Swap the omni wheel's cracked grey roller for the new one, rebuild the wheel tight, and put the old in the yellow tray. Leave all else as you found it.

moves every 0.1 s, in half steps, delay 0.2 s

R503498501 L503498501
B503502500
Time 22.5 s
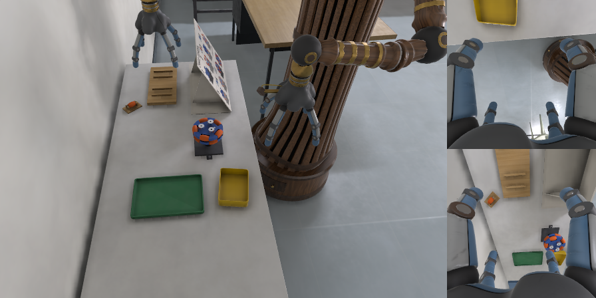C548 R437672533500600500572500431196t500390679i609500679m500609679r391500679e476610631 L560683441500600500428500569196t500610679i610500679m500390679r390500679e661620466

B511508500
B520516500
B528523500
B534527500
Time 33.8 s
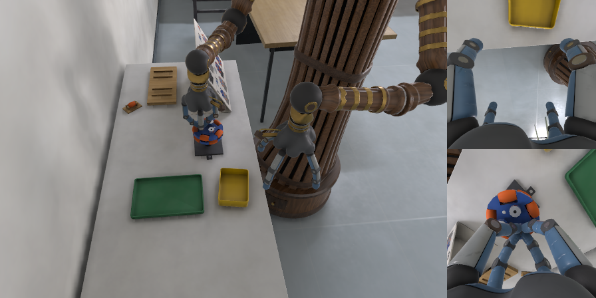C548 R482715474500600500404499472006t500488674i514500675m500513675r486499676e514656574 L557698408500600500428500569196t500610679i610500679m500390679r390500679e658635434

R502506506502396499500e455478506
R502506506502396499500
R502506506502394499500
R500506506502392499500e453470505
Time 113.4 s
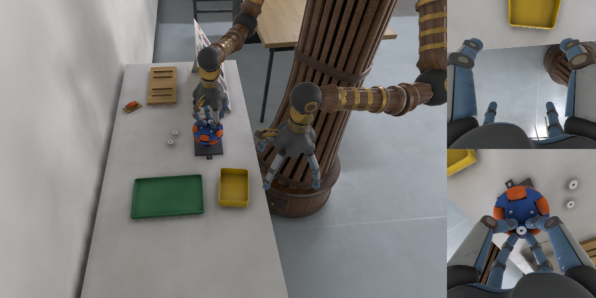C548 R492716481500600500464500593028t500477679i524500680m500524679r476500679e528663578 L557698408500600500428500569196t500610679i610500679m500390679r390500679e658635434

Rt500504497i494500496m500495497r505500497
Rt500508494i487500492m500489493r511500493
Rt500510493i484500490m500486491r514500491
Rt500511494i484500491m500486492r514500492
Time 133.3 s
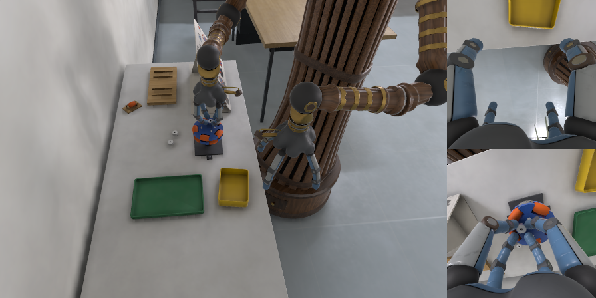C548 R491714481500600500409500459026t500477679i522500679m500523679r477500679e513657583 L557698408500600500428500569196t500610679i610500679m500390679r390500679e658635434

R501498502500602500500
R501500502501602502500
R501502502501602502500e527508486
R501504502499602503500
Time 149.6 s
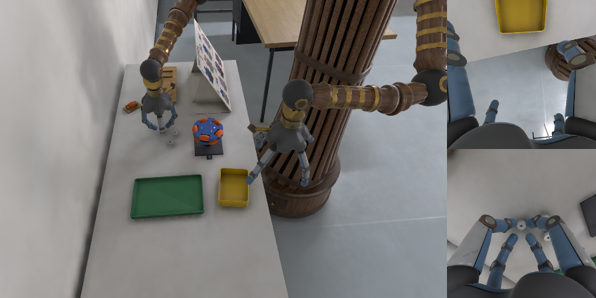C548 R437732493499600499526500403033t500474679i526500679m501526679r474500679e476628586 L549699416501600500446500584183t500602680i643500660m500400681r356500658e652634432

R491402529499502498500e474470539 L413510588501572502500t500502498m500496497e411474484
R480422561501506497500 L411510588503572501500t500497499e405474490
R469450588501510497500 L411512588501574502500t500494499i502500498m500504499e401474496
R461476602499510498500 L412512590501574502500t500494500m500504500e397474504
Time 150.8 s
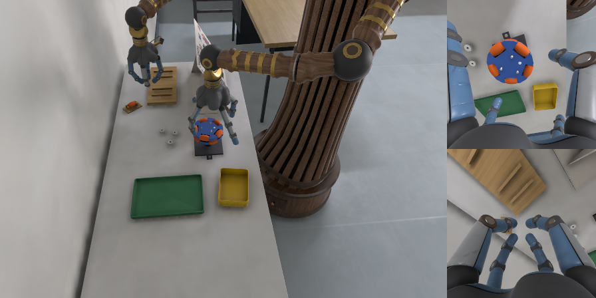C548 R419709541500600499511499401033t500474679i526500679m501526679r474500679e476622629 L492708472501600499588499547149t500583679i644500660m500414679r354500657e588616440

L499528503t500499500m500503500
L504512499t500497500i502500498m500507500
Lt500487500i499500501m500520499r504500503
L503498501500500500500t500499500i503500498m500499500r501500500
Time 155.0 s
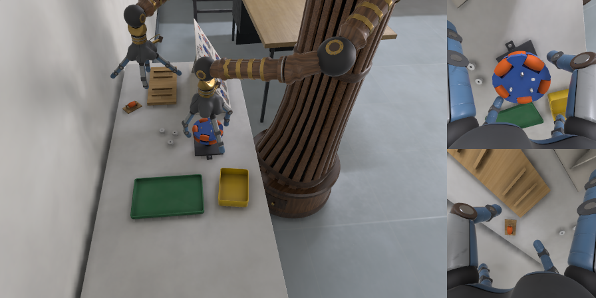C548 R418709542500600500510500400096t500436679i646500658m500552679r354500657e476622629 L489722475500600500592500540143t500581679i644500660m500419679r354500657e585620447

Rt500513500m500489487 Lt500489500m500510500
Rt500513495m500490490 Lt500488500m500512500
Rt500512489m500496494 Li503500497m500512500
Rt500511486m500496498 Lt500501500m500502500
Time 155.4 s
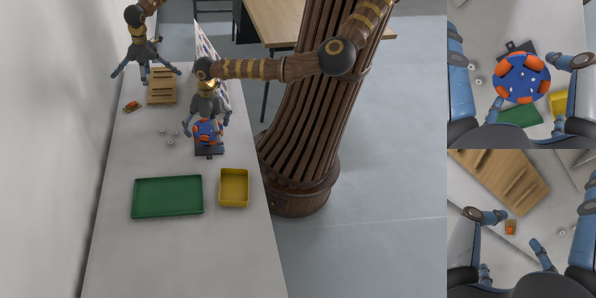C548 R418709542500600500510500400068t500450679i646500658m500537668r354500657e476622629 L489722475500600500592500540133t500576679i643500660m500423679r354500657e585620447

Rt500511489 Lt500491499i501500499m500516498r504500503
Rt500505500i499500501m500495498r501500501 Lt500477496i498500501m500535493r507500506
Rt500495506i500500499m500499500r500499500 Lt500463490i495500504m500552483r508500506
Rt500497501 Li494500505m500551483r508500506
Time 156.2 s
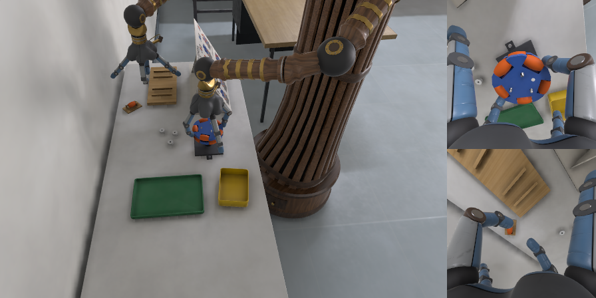C548 R418709542500600500510500400044t500466665i642500661m500530663r354499658e476622629 L489722475500600500592500540117t500568678i633500668m500432678r366500667e585620447

Rt500499499m500499499 Lr508500505
Rt500503497i498500502m500495497r502500502 Lr509500505
Rt500507495i492500506m500489494r507500506 Lr509500504
Rt500507496i492500506m500489494r510500508 Lm501555480r507500504
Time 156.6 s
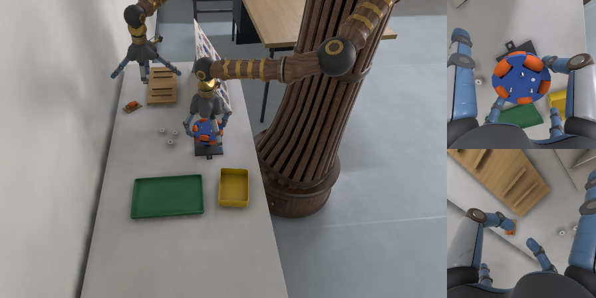C548 R418709542500600500510500400042t500467663i645500658m500529662r354500658e476622629 L489722475500600500592500540117t500568678i629500671m499432678r375500673e585620447

Rt500498502i503500497m500507503r498500498 L503492501
Rm500511506
hold
hold
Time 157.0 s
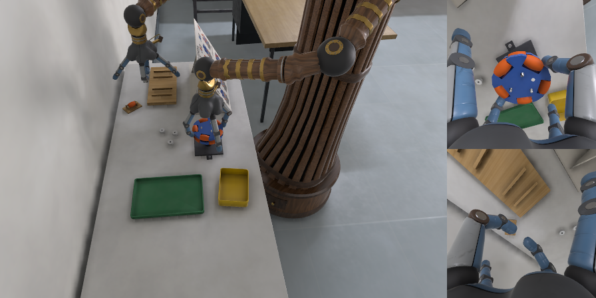C548 R418709542500600500510500400027t500473659i639500663m500520657r361500664e476622629 L489722475500600500592500540117t500568678i629500671m499432678r383500677e585620447

L504486500
Rr499500499 L504476500
L502472499
L503470501
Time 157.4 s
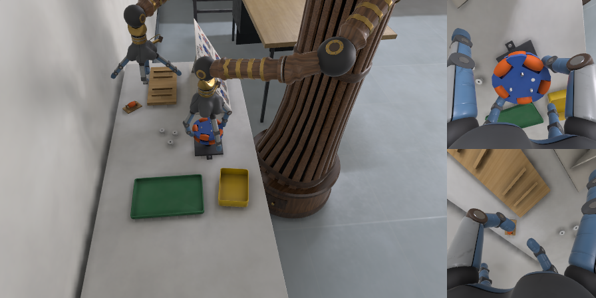C548 R418709542500600500510500400042t500469663i645500658m500531663r355500658e476622629 L489720475500600500592500540116t500568678i629500671m499432678r384500677e585619446

L504470500
L503472501
L503474501
L503476501
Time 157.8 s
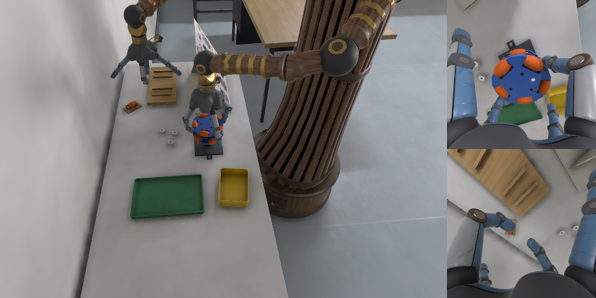C548 R418709542500600500510500400042t500469663i645500658m500531663r354500658e476622629 L489715475500600500592500540116t500568678i629500671m500432678r384500677e586618444

L504482500
hold
L504496499
hold
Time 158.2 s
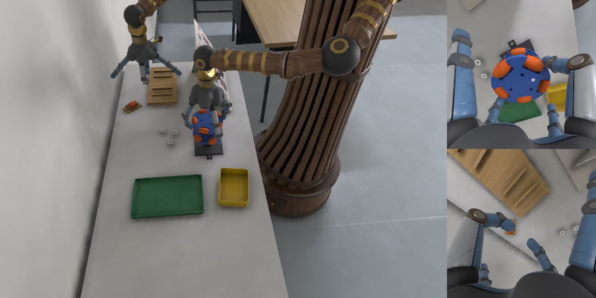C548 R418709543500600500510500400042t500469663i645500658m500531663r354500658e476622629 L489711475500600500592500540116t500568678i629500671m500432678r384500677e586617443

hold
hold
hold
hold
L504498500
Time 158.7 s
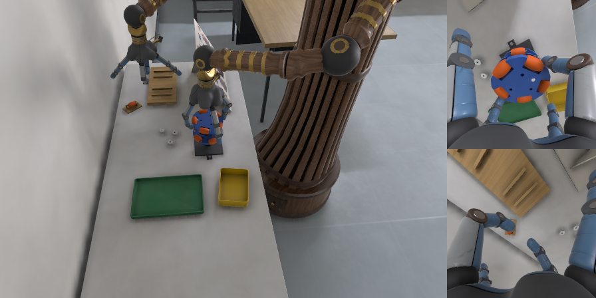C548 R418709542500600500510500400042t500469663i645500658m500531663r354500658e476622629 L489711475500600500592500540116t500568678i629500671m500432678r384500677e586617443

hold
hold
hold
L502492499488500496500e473482512
L504488494478500491500e458474518
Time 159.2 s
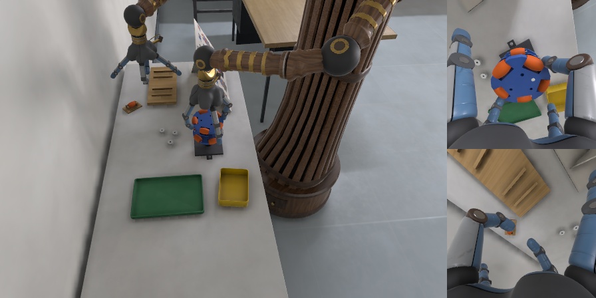C548 R418709542500600500510500400042t500469663i645500658m500531663r354500658e476622629 L489712475500600500592500540115t500567678i629500671m500433678r384500677e586617443

L511486472483500494500e480482503
R506496498 L523492447e513492482
R518492485 L531494422e532494467
R532490467 L536496408e539494462
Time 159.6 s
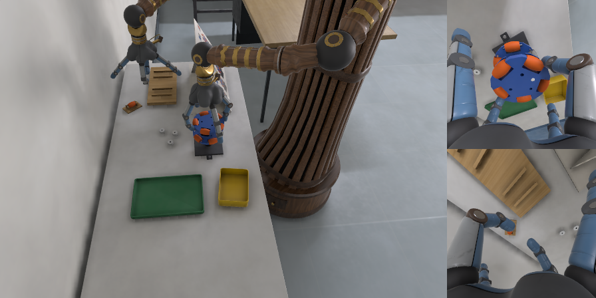C548 R418709542500600499510499400042t500469663i645500658m500531663r354500658e476621629 L491710468505599489592500540116t500567678i629500671m501432678r384500677e584614442

R548488446 L539496403e540492464
R562484430500502500500 L539496403e539490466
R573482420 L539496403i499500500m498555480e538492469
R579480413 L539496403e536492472
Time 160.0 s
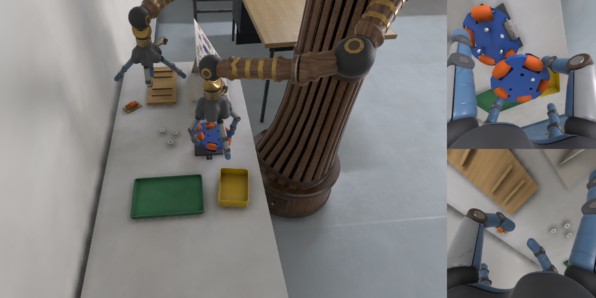C548 R428707531500600500509500400042t500469663i645500658m500531663r354500658e476623624 L499710447504599489592500540116t500567678i629500671m501432678r384500677e595612433

R582480410500502500500 L539496403i498500501e533490475
R583480412 L539496403i495500503e532490477
R584480416500502500500 L538496401e527488480
R590484420 L538496401e525488482
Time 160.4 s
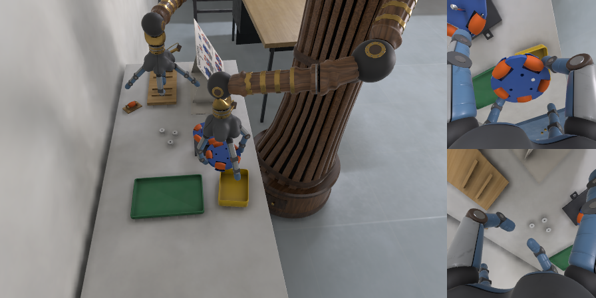C548 R445703511500600500507500400042t500469663i645500658m500531663r354500658e475626612 L507711425505599489592500540116t500567678i626500672m500432678r384500677e604610426

R597494428 L539494403e524490485
R604502436500498500500 L539496404e519490487
R606508441500496500500 L537496405e513488489
R606512446 L537494410e505490492
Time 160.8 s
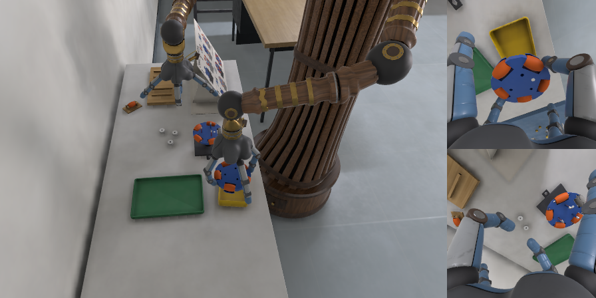C548 R466702494500600500507500400042t500469663i645500658m500531663r354500658e476629599 L514711402505599489592500540116t500567678i623500674m499432678r384500677e610608422

R595516452 L531494422e500492496
R585522460497498499500 L526494437e496494500
R579528466 L519494454e494496500
R572530469 L512494470e490496502
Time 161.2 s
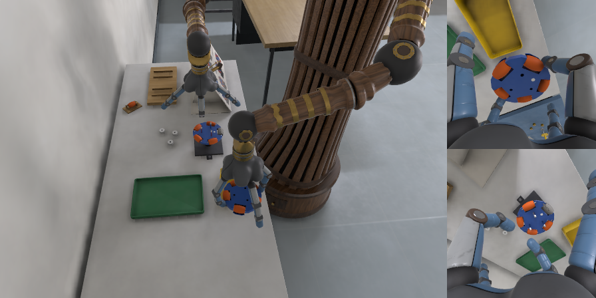C548 R487706483500600500509500400042t500469663i645500658m500531663r354500658e481634587 L521711384505599489592500540116t500567678i623500674m499432678r384500677e613606420

R563536475500498500500 L506496487e489498504
R549540482 Le489498506
R529542491 L501496504498500501500
R508538499
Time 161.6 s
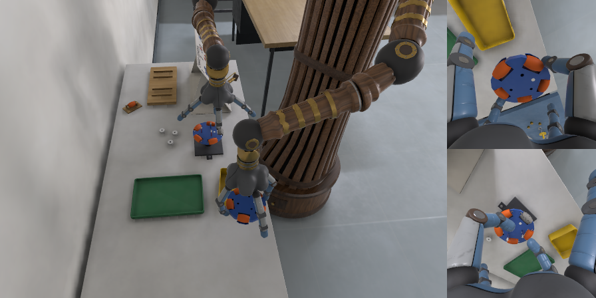C548 R501714476500600501510501400042t500469663i645500658m500531663r354500658e487638580 L522711379504599489592500540116t500567678i623500674m499432678r384500677e613606419

R501522504
Li499500500m501554480
hold
Li498500501
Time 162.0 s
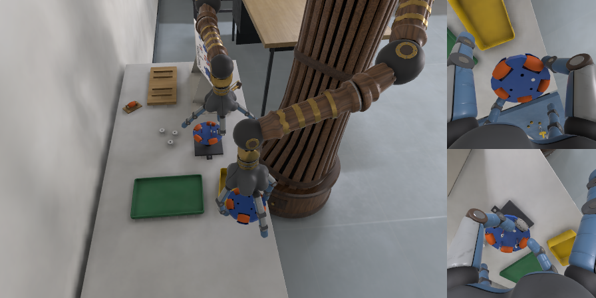C548 R502720476500600500510500400042t500469663i645500658m500531663r354500658e489640579 L522711379504599489592501540116t500567678i622500675m499432678r384500677e614606419

Li497500501
R501498502
hold
Li496500501
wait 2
R500498504 L501494504
L500494506
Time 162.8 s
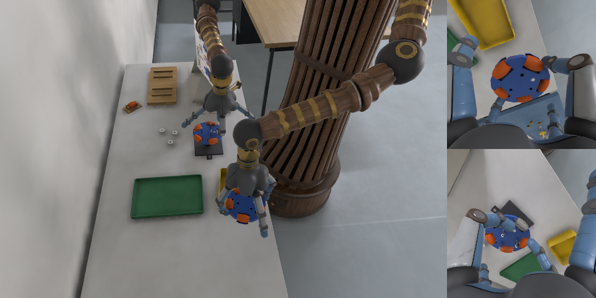C548 R502719476500600500510500400042t500469663i645500658m500531663r354500658e489640580 L522711379504599489592501540116t500567678i615500677m501432678r384500677e614606419

R500500504
hold
hold
R501508502
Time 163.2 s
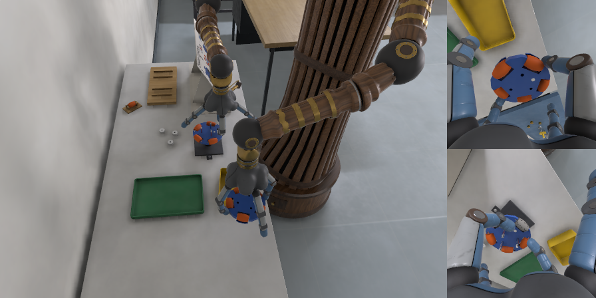C548 R502720476500600500510500400042t500469663i645500658m500531663r354500658e489640580 L522711380504599489592501540116t500568679i615500677m501433678r384500677e614606419

R501520502
R501526502
R501526502
R501522504
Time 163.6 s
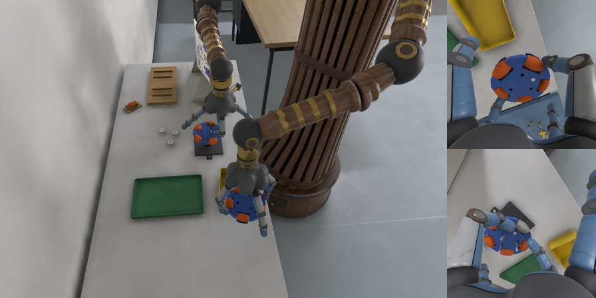C548 R502724476500600500510500400042t500469663i645500658m500531663r354500658e490641580 L522711380504599489592501540116t500568679i615500677m501433678r384500677e614606419

R501520504
hold
R503502503
Lm498554480
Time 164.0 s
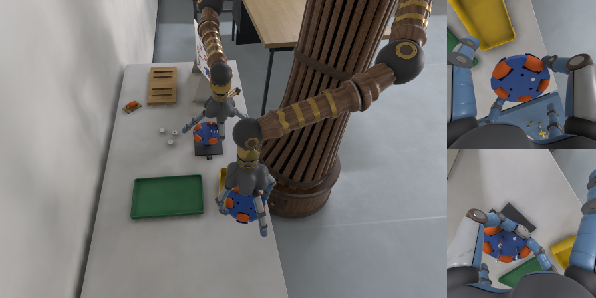C548 R501728476500600500510500400042t500469662i645500658m500530662r354500658e491642580 L522711380504599489592501540116t500568679i615500677m501433678r384500677e614606419

Rt500500501 L501494502
hold
Rt500502501m500498501
Rt500508501m500492501
Rt500502500m500498500
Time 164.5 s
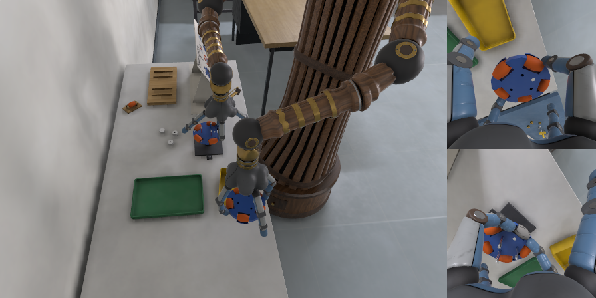C548 R502728476500600500510500400041t500470662i645500658m500530662r354500658e491642580 L522711380504599489592501540116t500568679i615500677m499433678r384500677e613606419

Rt500508495i497500503m500488493r504500503
Rt500514489i493500506m500478483r507500506
Rt500513491i492500506m500480486r508500506
Rt500512493i492500506m500481488r508500506
